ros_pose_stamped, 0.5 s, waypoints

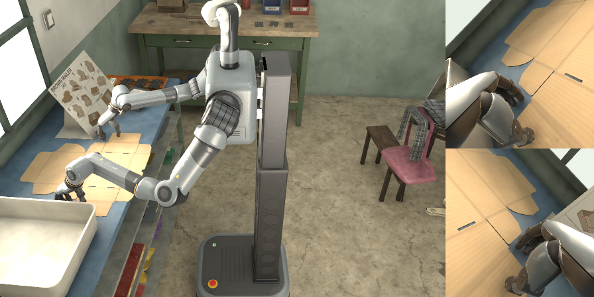R 620 -274 859, -10 -2 -100, 98 19 -10, 51, tips 17 13 123, 27 80 124, 6 81 124, -16 81 121. L 654 169 860, -9 3 -100, -94 33 10, 51, tips 17 -13 123, 27 -81 125, 6 -81 125, -16 -81 121. Base. Camera 38 1290 1981, 3 -79 -61, -100 -2 -2
right_pose: {position: {x: 0.6201, y: -0.2735, z: 0.8590}, orientation: {x: -0.635, y: -0.771, z: 0.038, w: 0.031}}
right_gripper: {position: 0.0511}
right_thumb: {thumb_x: 0.0170, thumb_y: 0.0131, thumb_z: 0.1233}
right_index: {index_x: 0.0266, index_y: 0.0803, index_z: 0.1244}
right_middle: {middle_x: 0.0056, middle_y: 0.0810, middle_z: 0.1243}
right_ring: {ring_x: -0.0156, ring_y: 0.0811, ring_z: 0.1212}
left_pose: {position: {x: 0.6539, y: 0.1692, z: 0.8603}, orientation: {x: 0.577, y: -0.815, z: -0.038, w: 0.029}}
left_gripper: {position: 0.0513}
left_thumb: {thumb_x: 0.0171, thumb_y: -0.0130, thumb_z: 0.1234}
left_index: {index_x: 0.0266, index_y: -0.0805, index_z: 0.1248}
left_middle: {middle_x: 0.0056, middle_y: -0.0812, middle_z: 0.1246}
left_ring: {ring_x: -0.0157, ring_y: -0.0812, ring_z: 0.1211}
base: {forward: 0.0000, left: 0.0000, turn_left: 0.000}

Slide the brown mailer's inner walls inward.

right_pose: {position: {x: 0.5694, y: -0.2698, z: 0.8579}, orientation: {x: -0.641, y: -0.766, z: 0.041, w: 0.034}}
right_thumb: {thumb_x: 0.0171, thumb_y: 0.0129, thumb_z: 0.1233}
right_index: {index_x: 0.0267, index_y: 0.0800, index_z: 0.1246}
right_ring: {ring_x: -0.0160, ring_y: 0.0809, ring_z: 0.1212}
left_pose: {position: {x: 0.6090, y: 0.1734, z: 0.8582}, orientation: {x: 0.576, y: -0.816, z: -0.039, w: 0.029}}
left_gripper: {position: 0.0514}
left_index: {index_x: 0.0268, index_y: -0.0806, index_z: 0.1248}
left_ring: {ring_x: -0.0157, ring_y: -0.0811, ring_z: 0.1211}
